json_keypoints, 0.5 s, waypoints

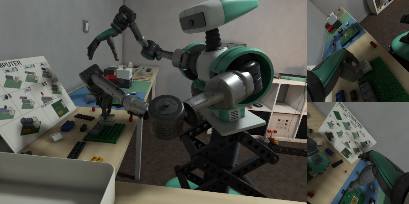R 560 -144 280, 0 0 -100, 100 0 0, 96, tips 15 -12 123, 21 106 124, 4 106 125, -13 107 122, -28 104 102. L 537 -14 51, -1 0 -100, 25 97 -1, 14, tips 15 -27 124, 15 -67 125, 7 -45 63, -10 -43 56, -22 -42 51. Base. Camera 464 778 379, -15 -94 -31, -99 14 6
{"right": {"points": [559.7, -144.2, 399.9, 501.7, -144.2, 279.9, 617.7, -144.3, 279.9], "thumb": [15.0, -12.0, 123.1], "index": [21.1, 105.6, 124.2], "middle": [4.0, 106.3, 125.3], "ring": [-12.5, 106.7, 121.6], "little": [-28.1, 104.4, 102.2]}, "left": {"points": [538.4, -13.5, 170.9, 541.2, 2.3, 50.8, 532.8, -30.3, 51.0], "thumb": [15.3, -27.1, 124.0], "index": [15.0, -66.7, 124.9], "middle": [6.9, -44.7, 62.9], "ring": [-10.1, -43.3, 55.8], "little": [-21.8, -41.7, 50.6]}, "base": [0.0, 0.0, 0.000]}

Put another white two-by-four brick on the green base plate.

{"right": {"points": [559.9, -144.3, 399.7, 501.9, -144.4, 279.7, 617.9, -144.4, 279.7]}, "left": {"points": [538.5, -13.6, 149.5, 539.6, -4.3, 29.5, 534.6, -23.7, 29.6], "thumb": [19.3, -64.2, 108.0], "index": [21.2, -31.1, 108.1], "middle": [6.9, -44.7, 62.8], "ring": [-10.2, -43.6, 55.6], "little": [-21.4, -41.7, 50.6]}}
